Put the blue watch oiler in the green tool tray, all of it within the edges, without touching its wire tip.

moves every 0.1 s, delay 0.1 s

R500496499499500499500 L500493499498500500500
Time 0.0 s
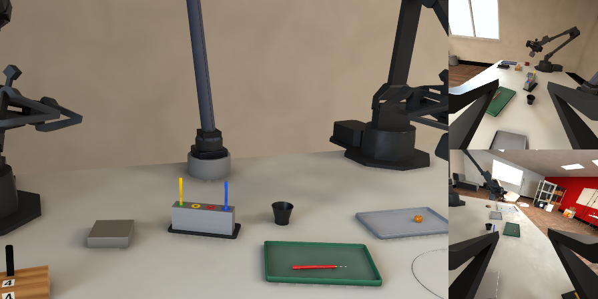C517 R442540402597508479482467407066 L568546438405508471471501596066

L496494498498500499500
L489496497499500497492
L475498495500500493500
L458501492501501488487
L445502489501502483500
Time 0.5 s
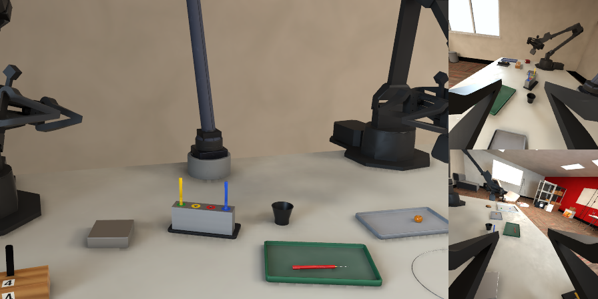C517 R442540402597508479482467407066 L565548437405513471471500596054

L437503486501502480493
L433503485501502479500
L432502484500501478494
L431504483500501478500
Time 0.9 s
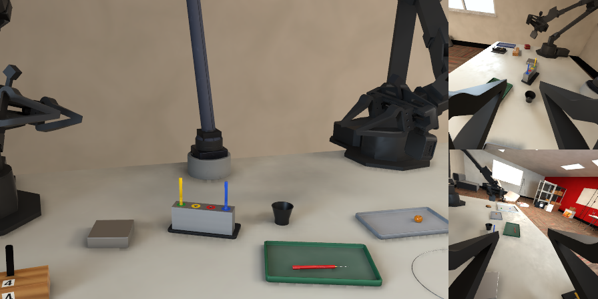C517 R442540402597508479483467407066 L546552433409534475473500596040

L430508482501501478493
L430512482502501479500
L432514482501502479496
L439515483500502480500
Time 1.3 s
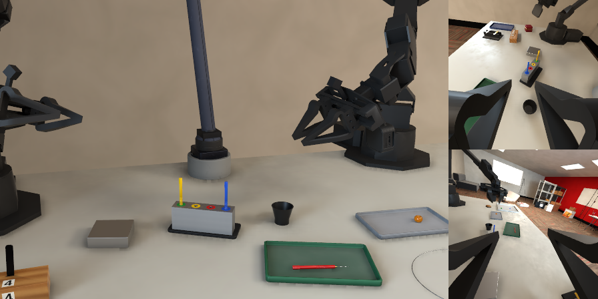C517 R442540402597508479483467407066 L525558429420556478474500597028

L448515485500502483500
L460511488499501487500
L473507490498501491500
L483501492497501495500
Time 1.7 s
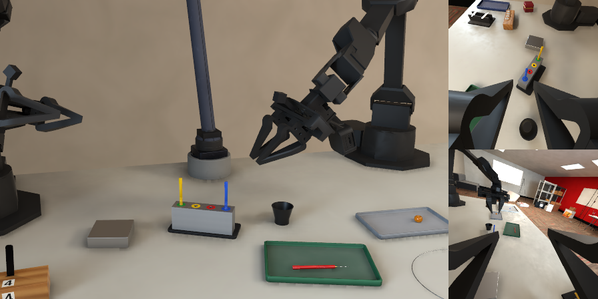C517 R442540402597508479483467407066 L509565426432571482475501597028

L490495493
hold
L496489496498500501500
hold
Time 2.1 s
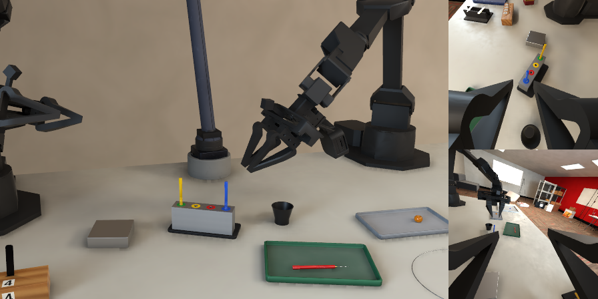C517 R442540402597508479483467407066 L507568425435574482476503597028

hold
L494490497
L492493496
L488497496497501501500
L484501496497502501500
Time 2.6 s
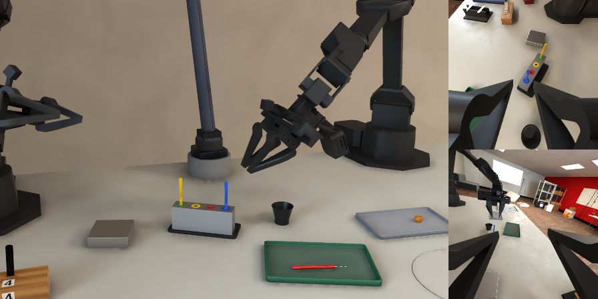C517 R442540402597508479483467407066 L507568424435574483476502597028

L481503496497503501500
L480505496497504501500
L481503495
L482501495497503502500
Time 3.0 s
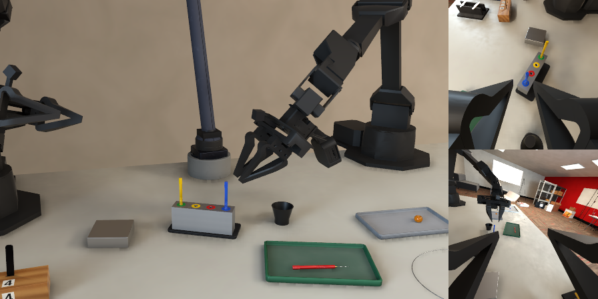C517 R442540402597508479483467407066 L503573424436575484479503598028

L485498496
L487495496
L490492497497501502500
hold
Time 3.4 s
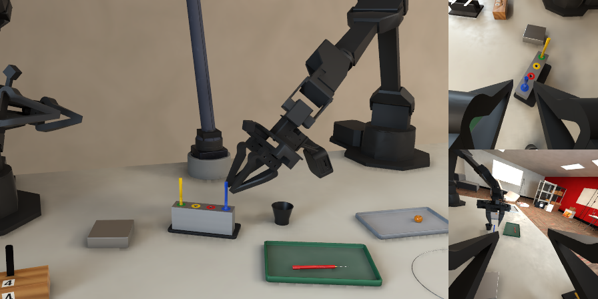C517 R442540402597508479483467407066 L500577424436575485481503598028

hold
L494488497
L494488496497501502490
L493488497
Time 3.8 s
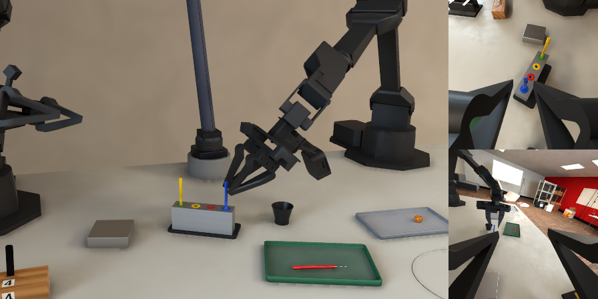C517 R442540402597508479483467407066 L499577424436575485481503598028

L492488499497501502476
hold
hold
hold
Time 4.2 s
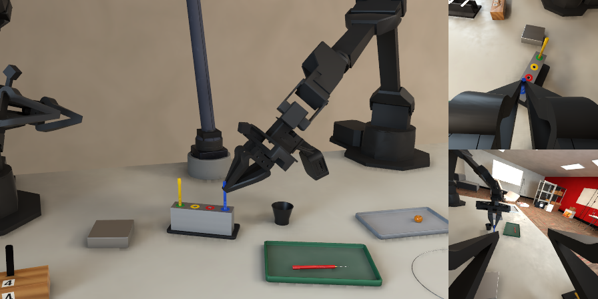C517 R442540402597508479483467407066 L499577424435575486482503598005

hold
hold
L495477499
L495467499497499503500
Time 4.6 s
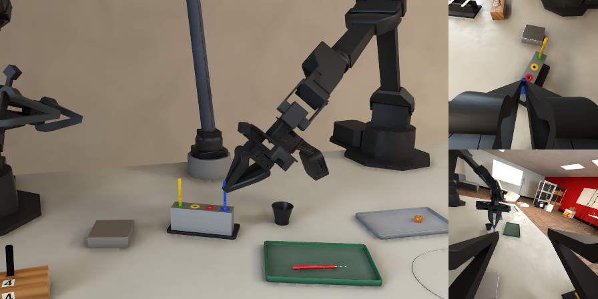C517 R442540402597508479483467407066 L499577424435575486482503598004

L495458500
L495449500
L494440499
L495436498494501504500
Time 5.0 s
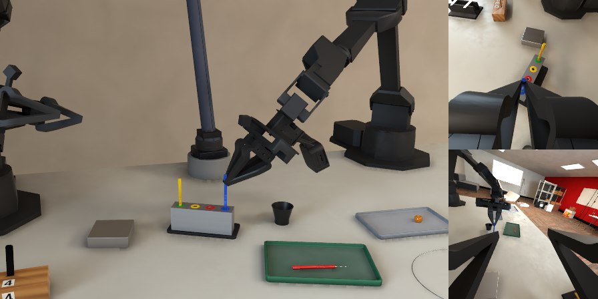C517 R442540402597508479483467407066 L499573424436576486480502598004

L498437496492504503500
L504440494489507502500
L511443491483514501500
L520446486476521499500
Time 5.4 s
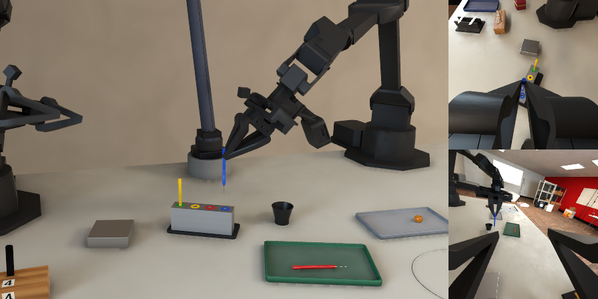C517 R442540402597508479483467407066 L499562424436575486485506599004

L529450481468529498500
L536456479462536497500
L540466480458542496500
L542476481456546496500
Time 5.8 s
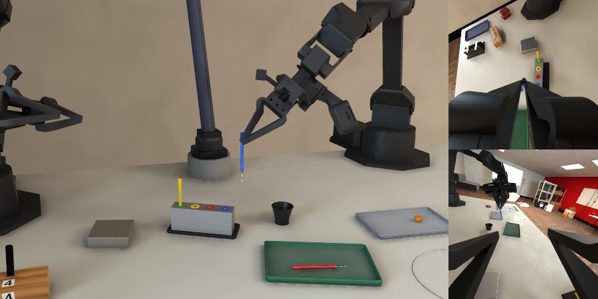C517 R442540402597508479483467407066 L507556420435575486521535591004

L542489482455547495500
L541502483455548494500
L538507483455547494500
L535510483455547495500
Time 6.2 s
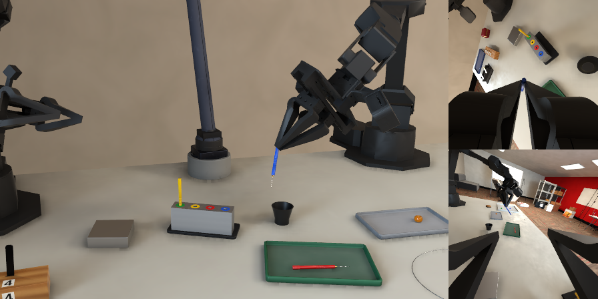C517 R442540402597508479483467407066 L520557414433573487564566540004

L532515484455547495500
L531521484454547494500
L528524485454547494500
L524528486453546494500
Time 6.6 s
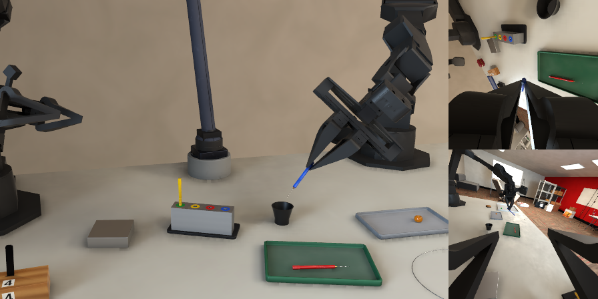C517 R442540402597508479483467407066 L530563410431572487571562466004

L520531488455544495500
L516533489457541495500
L512532492462536496500
L508529494468530497500
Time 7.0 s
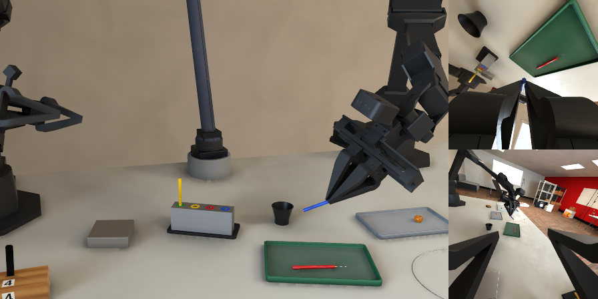C517 R442540402597508479483467407066 L536575406430570487541525412004

L505525496477521498500
L503520496484513499500
L502515497491507500500
L501510497
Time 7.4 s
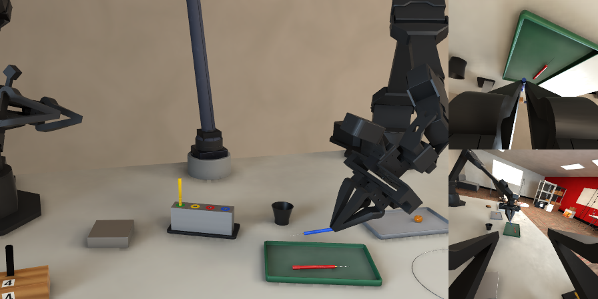C517 R442540402597508479483467407066 L538585406429570488518500402004

L501504497
hold
hold
hold
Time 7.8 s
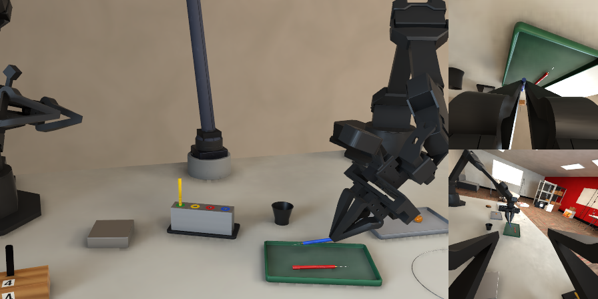C517 R442540402597508479483467407066 L538588406429569488516499401004

L502498497498500502500
L502502497
L502506496498501503500
L502508496498501503500
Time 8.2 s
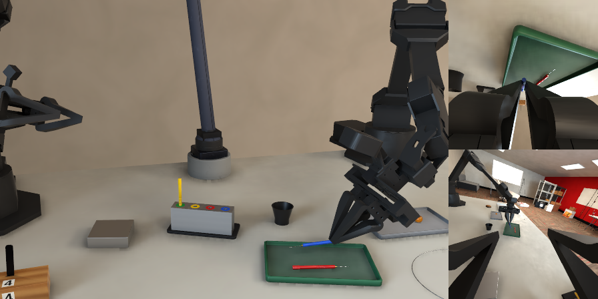C517 R442540402597508479483467407066 L538589406428569488515498401004

L501506496498501503500
L500502496
L500498496
hold
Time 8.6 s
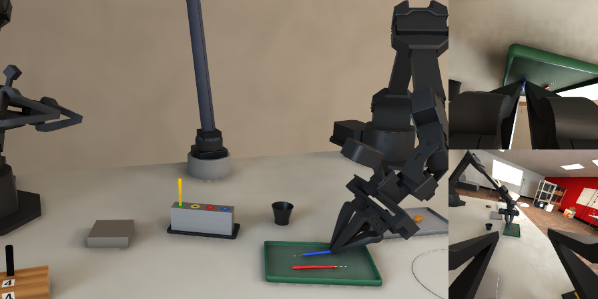C517 R442540402597508479483467407066 L538593406427567489514498401004

hold
L501495497498500501510
L501495497498500501509
hold
